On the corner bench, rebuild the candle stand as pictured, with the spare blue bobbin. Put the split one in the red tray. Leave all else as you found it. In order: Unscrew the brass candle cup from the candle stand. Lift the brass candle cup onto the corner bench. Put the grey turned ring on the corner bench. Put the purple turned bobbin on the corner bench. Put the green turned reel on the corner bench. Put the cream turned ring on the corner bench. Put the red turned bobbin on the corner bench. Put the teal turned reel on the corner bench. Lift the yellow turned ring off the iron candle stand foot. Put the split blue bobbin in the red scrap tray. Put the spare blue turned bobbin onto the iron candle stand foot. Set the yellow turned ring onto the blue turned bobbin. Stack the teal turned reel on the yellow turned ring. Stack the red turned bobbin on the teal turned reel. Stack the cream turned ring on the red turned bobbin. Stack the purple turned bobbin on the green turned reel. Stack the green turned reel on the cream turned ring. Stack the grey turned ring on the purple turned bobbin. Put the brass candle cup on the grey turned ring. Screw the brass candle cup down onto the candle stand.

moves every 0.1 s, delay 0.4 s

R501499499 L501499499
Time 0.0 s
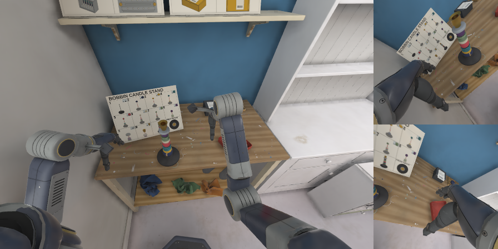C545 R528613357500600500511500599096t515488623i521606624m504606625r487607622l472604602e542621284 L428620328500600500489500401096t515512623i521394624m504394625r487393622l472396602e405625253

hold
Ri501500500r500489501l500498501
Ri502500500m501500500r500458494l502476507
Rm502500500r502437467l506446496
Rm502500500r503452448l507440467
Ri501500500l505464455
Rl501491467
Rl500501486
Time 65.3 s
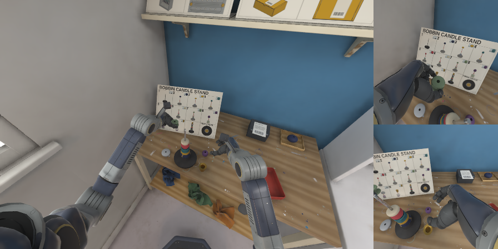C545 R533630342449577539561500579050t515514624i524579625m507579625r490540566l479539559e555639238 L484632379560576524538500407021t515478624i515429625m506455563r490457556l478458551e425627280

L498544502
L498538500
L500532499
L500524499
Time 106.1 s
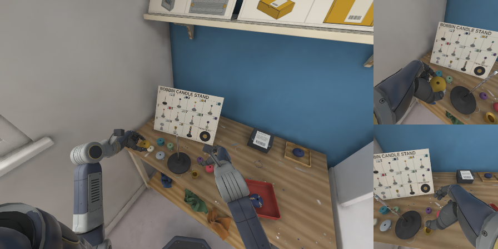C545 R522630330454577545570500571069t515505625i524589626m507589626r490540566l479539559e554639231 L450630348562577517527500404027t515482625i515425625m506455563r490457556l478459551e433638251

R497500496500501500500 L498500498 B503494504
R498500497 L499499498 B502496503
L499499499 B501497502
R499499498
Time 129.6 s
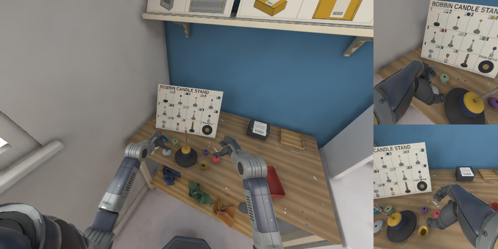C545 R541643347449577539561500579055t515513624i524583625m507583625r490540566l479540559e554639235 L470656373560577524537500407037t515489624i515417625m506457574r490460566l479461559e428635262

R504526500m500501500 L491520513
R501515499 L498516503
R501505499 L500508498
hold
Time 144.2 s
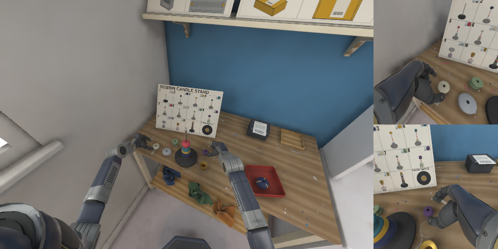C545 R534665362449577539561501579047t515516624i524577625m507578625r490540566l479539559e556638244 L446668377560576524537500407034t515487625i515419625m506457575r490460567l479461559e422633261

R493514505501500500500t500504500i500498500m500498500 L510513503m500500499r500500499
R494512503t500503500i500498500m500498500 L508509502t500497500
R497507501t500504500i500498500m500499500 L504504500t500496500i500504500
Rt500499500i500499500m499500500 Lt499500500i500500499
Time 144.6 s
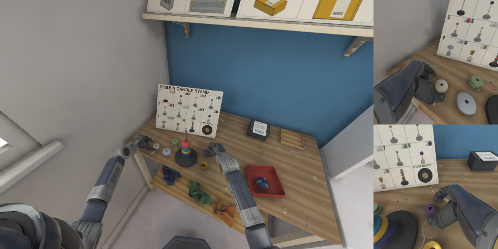C545 R531671365449577539561501579045t515516624i524577625m507577625r490540566l479539559e556638246 L450673378560577524537500407033t515487625i515420625m506457575r490460567l479461559e423633263

Rt500499500m500500501 Li500499500m500500501
R500501499t500504500i500496500m500497501 Lt500496500i500504500
Ri500495500m500496501 Lt500495500i500504501
Rt500505500i500495500m499495500 Lt500495500i500505500
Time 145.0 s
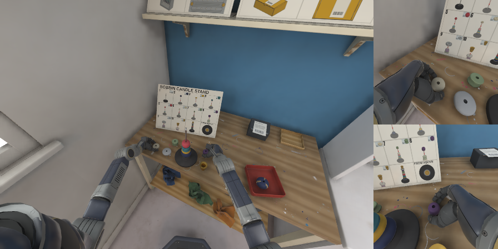C545 R529674366449576540561500579039t515520624i523574625m507575625r490540566l479539559e556638247 L452676379559577524537500407027t515482625i515425625m506457574r490460566l479461559e423633264

Rt500504500i500495500m499494500 Lt499495500i500505500
Rt500504500i500495500 Lt499495500i500506500
Rt500499500i500494500m500494500 Lt499497499i500504499m500500499
Rt500501500i500498500m500499500 Lt500492498i501508498m500500497r500500498l500500498
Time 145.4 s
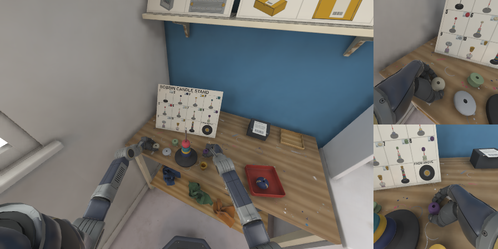C545 R529674366449576540561500579032t515524624i523569625m507572626r490540566l479539559e556638247 L452676379559577524537500407022t516479625i515427626m506457575r490460566l479461559e423633264

Rt500507499i500498499m500498499r500500499 Lt500490497i501510497r500500497
Rt501513497i499497498m499497498r500500497l500500498 Lt501493499i501506499m500500497r500500497l501500497
Rt501514496i499495498m499495498l501500497 Lt500495499i500504499m500500497r500500497
Rt501512497i499494498r500500497 L501498499m500500497r500500497l500500498
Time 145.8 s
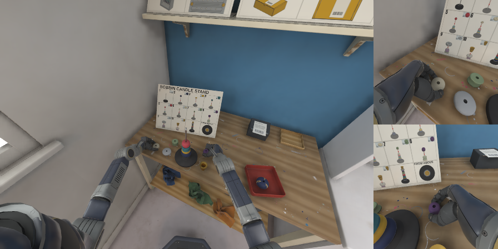C545 R529674366449576540561500579029t515523625i524566626m507568626r490540566l479539559e556638247 L452676379559577524537500407021t515478625i515429625m506457573r490460565l479461559e423633264

Ri499493499m500493499r500500497l501501497 L501489499m500500497r500499498l500499498e496498500
R500499498r500500497 L500477499
R500491498r500500497l500500498 L500464499
R500480498t500509498i499494498m499495498r500500497l500500498 L503454498
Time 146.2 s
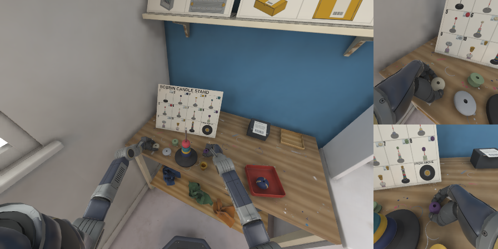C545 R529674366449576540561500579026t515527624i524567625m506569625r490540563l479539557e556638247 L452676379559577524537500407020t515478624i515429625m507457569r490460561l479461556e424633264

R501467499t500508498i499495498l500500498 L508450495i501506499r500499499
R502458497i500496499r500501498l500501498 L514450490t500493499i501507499m500499499l500500499e496498504
R503455490m500497499 L520452486i501508499m500499498r499499498l500499498e497498504
R504456482r500501499l500501499 L525454483t501491498i501509498m500500497r499499498e499498506
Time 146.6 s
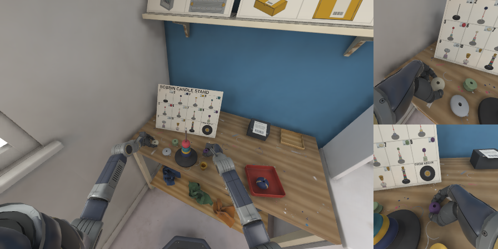C545 R529670366449576539561500579026t515526624i524566626m506569626r490540559l479540554e556638247 L452661378559577524538500407020t515478624i515429625m507457567r490459560l479460554e422632264

R506459474t501510498i499495499m500495499r499501499l500501499 L528455482t501490498i501510498m500500497r500499498l500499498e498497509
R508461468t501511498 L528455482t501489498i501511498m500499498r500499498e496494514
R508463466500500500500t501512497i499494498m500494498r500502499 L527455482i502511498e495491519
R508466468 L527455482e495489524
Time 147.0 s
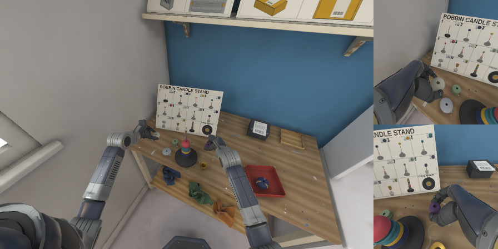C545 R530651362449576540561500579026t515526624i524566625m506569625r491541557l479541552e556638247 L460640373559577524538500407020t515478624i515429625m507456565r490458558l479459553e422632265

R507474475 L529457483e496487529
R504482483i499495499 L531462485e498484533
R502491491 L535473490e504485531
Rt501510498m500495499 L538485494e510488527
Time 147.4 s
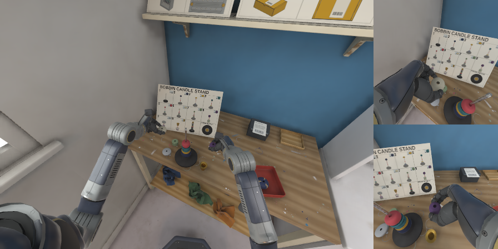C545 R533635348449576540562500579026t515526624i524565625m506568625r490542556l478541551e555639241 L472620365559577525538500408021t515478624i515429625m507455563r490457557l478458551e420629273

R501500499t501508499i499496499m500496499 L538494497e513491522
L535500499t502490498i501509498m500500499r500500499e514494517
L525507499t501494499i500505499e511500507
L513512499t501495499i500504499m500501501r500500501l500501501e506504498
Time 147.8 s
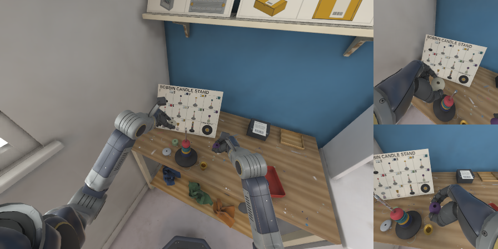C545 R534630344449576540562500579026t515526624i524566625m506569625r490543556l478541551e555639239 L487608361559577524538500407021t515478624i515429625m507455563r490457557l478458551e422623286

L505509499m500501503r500501502
Lr500501502l501501502
Lm500500502
hold
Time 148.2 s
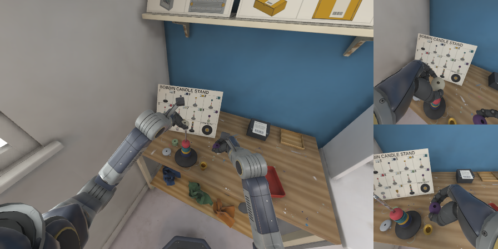C545 R534631343449576540561500579026t515526625i524566625m506569625r490543556l478541551e555639239 L498611360559577524538500407021t516478624i515429625m507455563r490457556l478459551e426622290

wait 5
L499500498
L499502498
L500505498
L500508499
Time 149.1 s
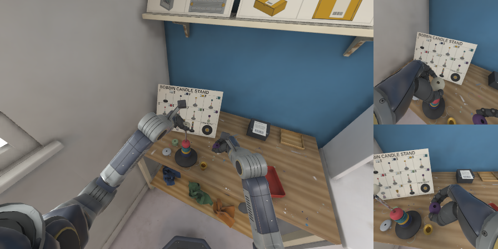C545 R534631344449576540561500579026t515526625i524566625m506569625r490543556l478541551e555639239 L498612360559577524538500407021t516478624i515428625m507456566r490458559l479460553e427622289

L500513499
L500519499
L500529499
L500538499e502515473
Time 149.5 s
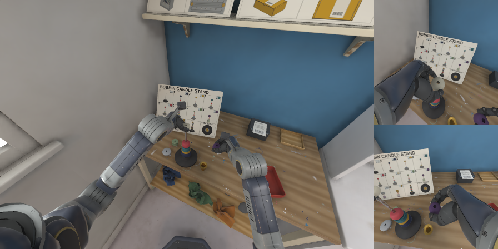C545 R534631344449576540561500579026t515526625i524566625m506569625r490543556l478541551e555639239 L498614360559577524538500407021t516478624i515428625m507456566r490458559l479460553e427624287

L500538499e503513474
L500532499t500496499m500500501r500500501e505511478
L500524499e504508484
L500516499i501504500
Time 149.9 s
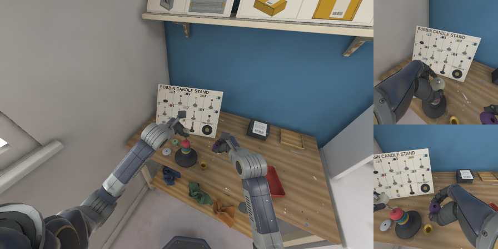C545 R534631344449576540561500579026t515526625i524566625m506569625r490543556l478541551e555639239 L498627360559577524537500407021t516478624i515429625m507456566r490458559l479460553e427629278

L499507499t500499500i500501500
Lt500501500i500499500m500500499r500500499
L500499499t500502500i500498500
Lt500503500i500497500
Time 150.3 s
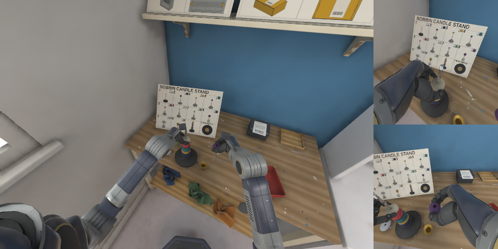C545 R534630344449576540561500579026t515526625i524566625m506569625r490543556l478541551e555639240 L498638360559577524537500407021t516478624i515429625m507456567r490458559l479460554e429633270

Lt500504500i500496500
Lt500505500i500495500m500501504r500500502l500500502
Lm500500506l500500503
Lm500500506l500500503
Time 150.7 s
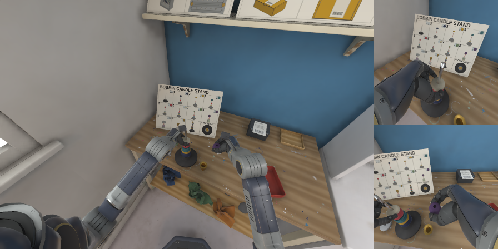C545 R534630344449576540561500579026t515526625i524566625m506569625r490543556l478541551e555639240 L498639360559577524537500407024t516480624i515426625m507456566r490458559l479460553e429633270

Li500499500m500500504r500500502
L499499498l500500502
L491497495t499501500r500500502
L481496492m500500501r500500502
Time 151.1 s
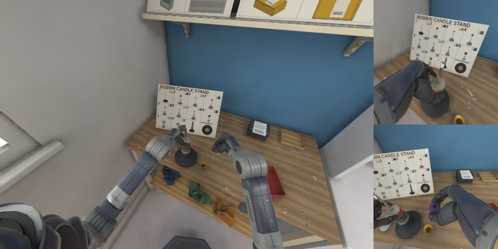C545 R534630344449576540561500579026t515526625i524566625m506569625r490543556l478541551e555639240 L498639360559577524538500407031t516485624i515422625m507456572r490458561l479460556e429633270

L469497492l500501501
L463501497i500499500r500500502
L469513514e492499494
L479524532r500501501l501500501e485492514
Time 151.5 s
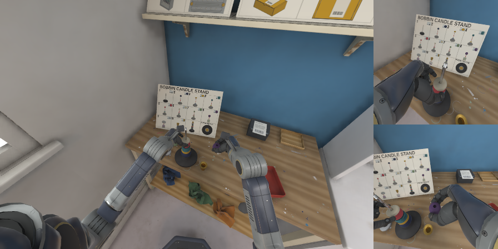C545 R534630344449576540561500579026t515526625i524566625m506569625r490543556l478541551e555639239 L494638359559577524538500407032t515486624i515421625m507457574r490459563l478460558e429634266

L484530541r500501501e484489524
L486531542e487489526
L489533536e492490523
L491535529e496492519
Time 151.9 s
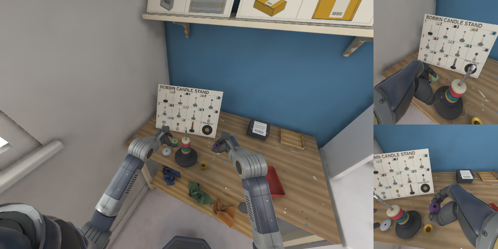C545 R534630344449576540561500579026t515526625i524566625m506569625r490543556l478541551e555639240 L481643365559577524537500407032t515486624i515420625m507456574r490459565l478461559e426634263

L495531517e500496511
L498524506e502499504
L500514501501499500500
L501504499
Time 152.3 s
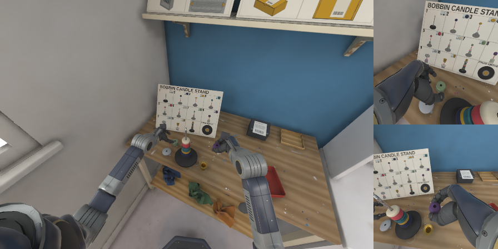C545 R534630343449576540561500579026t515526625i524566625m506569625r490543556l478541551e555639239 L476658381559577523537500407032t515486624i515420625m507456574r490460566l479461560e422629273

hold
hold
hold
hold
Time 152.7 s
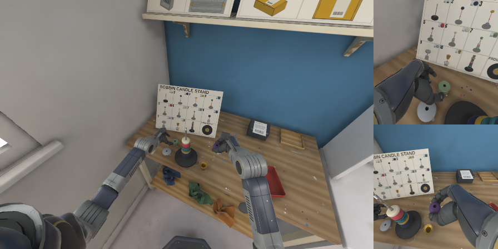C545 R534630343449576540561500579026t515526625i524566625m506569625r490543556l478541551e555639239 L475665383559577525538500407032t515486624i515420625m507456574r490460566l479461560e423630274

hold
L501499499
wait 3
L503505501
L507510502
L509514502
L510516503500500500500t500497500i500503500
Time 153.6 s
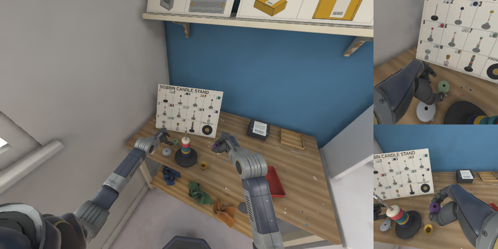C545 R534630344449576540561500579026t515526625i524566625m506569625r490543556l478541551e555639239 L476665383559577525538500407032t515486624i515420625m507456574r490460566l479461560e423630274

L509515503t500495500i500504500m500500499
L507512502t500497500i500503500m499500500
L504506500500500500500t500497500i500504500
Lt500501500i500501500
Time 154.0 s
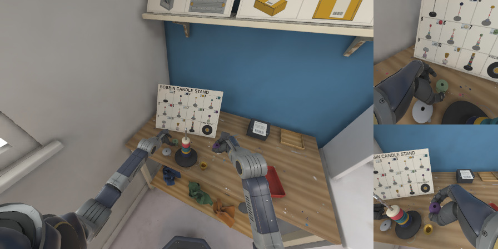C545 R534630344449576540561500579026t515526625i524566625m506569625r490543556l478541551e555639239 L479670384559577524538500407032t515486624i515420625m507456574r490460566l479461560e426630276

Lt500501500i500499500
Lt500497500i500504500m501500500
Lt500496500i500505500
Lt500496500i500505500
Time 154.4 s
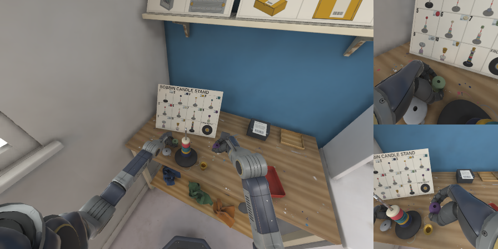C545 R534630343449576540561500579026t515526625i524566625m506569625r490543556l478541551e555639239 L481675385560577524538500407027t515482624i515425625m506457574r490460566l479461560e427629277

Lt500496500i500505500
Lt500498500i500504499
Lt501494499i501508498m500500498r500500498l500500498
Lt501489498i501511497m500500497r500500497
Li501510498m500500497l500500497
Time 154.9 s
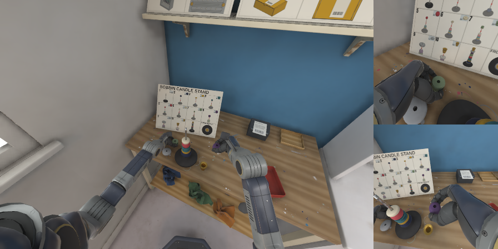C545 R534630343449576540561500579026t515526625i524566625m506569625r490543556l478541551e555639239 L481675385560577524538500407022t515480624i515428626m507457574r490460566l479461560e427629277

L500498500t501488498i501511498m500500497r500500497
L500490500m500500497r500500497l501499498
L500480499m500500497l501499498
L500467498m500500497r500500497l500499498e493496502
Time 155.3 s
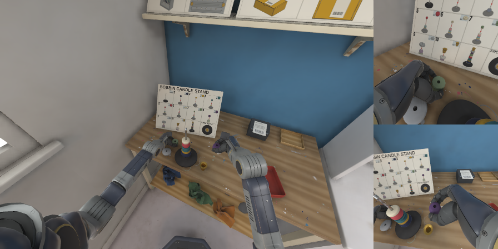C545 R534630343449576540561500579026t515526625i524566625m506569625r490543556l478541551e555639239 L481675385560577524538500407020t515479624i515430625m507457572r490460563l479460558e427629277

L500458497e491495504
L500453495m500500497r499499497l500500498e492495504
L500452491e493496503
L499452486m500499497l500499498e493497502
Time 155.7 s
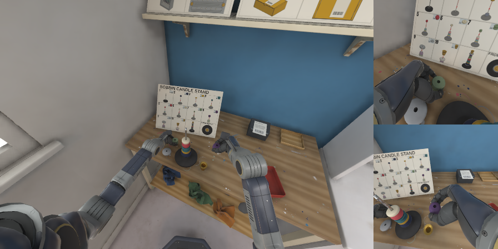C545 R534630343449576540561500579026t515526625i524566625m506569625r490543556l478541551e555639239 L481669385560577524538500407020t515478624i515430625m507456568r491460560l479460555e426629277

L500452482e493497502
L500452480r500499499l500499498e493495504
L500452480e492493507
L500452480e492490511
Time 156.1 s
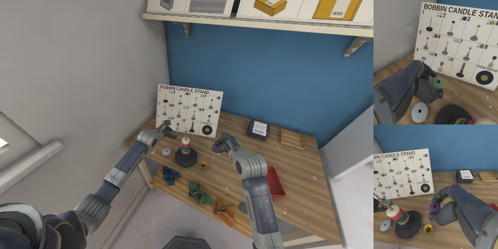C545 R534631343449576540561500579026t515526625i524566625m506569625r490543556l478541551e555639239 L481648382559577524538500408020t515478624i515430625m507456565r490459557l479459553e422628278

L501452480e492488514
L504455480e494486517
L510459480e497486520
L520472483e503488520
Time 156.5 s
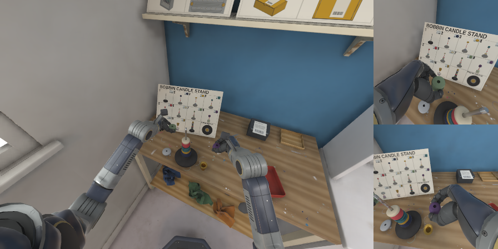C545 R534630344449576540561500579026t515526625i524566625m506569625r490543556l478541551e555639239 L481627374559576525538500408021t515478624i515430625m507455563r490458556l478458551e419625280

L530486486e509492518
L534495488
L531500490
L521507493
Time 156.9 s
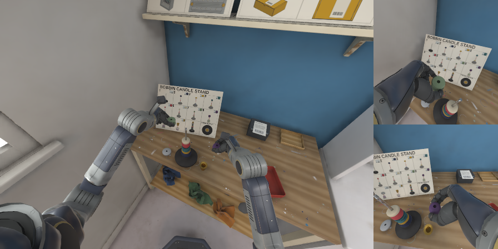C545 R534631344449576540561500579026t515526625i524566625m506569625r490543556l478541551e555639239 L483609366560576525538500408021t515478624i515430625m507455563r490458556l478458551e418620288

L511512496
L504508497
L501502498
hold
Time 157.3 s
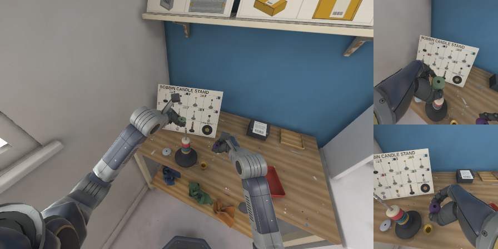C545 R534631344449576540561500579026t515526625i524566625m506569625r490543556l478541551e555639239 L496608361559577524538500407021t515478624i515430625m507455563r490458556l478458551e424619292

hold
L500500499
L500502499
L500505499
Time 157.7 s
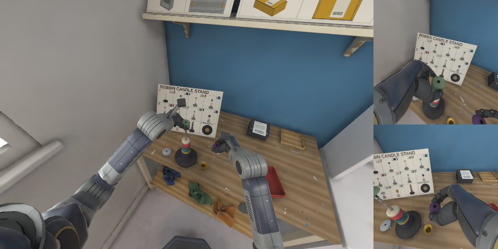C545 R534630344449576540561500579026t515526625i524566625m506569625r490543556l478541551e555639239 L498611361560577524538500407021t515478624i515430625m507455563r490458556l478458551e425620291

L500507499
L500510499t500489498r500499499
L500514498e498506491
L500524499e499510484
L500532499e502514477
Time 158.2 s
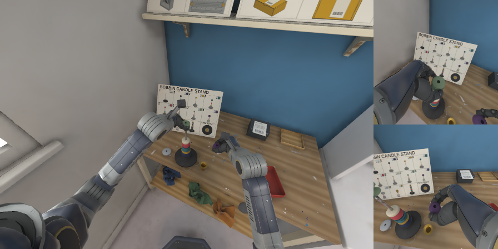C545 R534630344449576540561500579026t515526625i524566625m506569625r490543556l478541551e555639239 L498613361560577524538500407021t515478624i515430625m507455563r490458556l478458551e425622289

L500533499e503514477
L500528499
L500520499
R499498499 L500513499t500492498i501508498
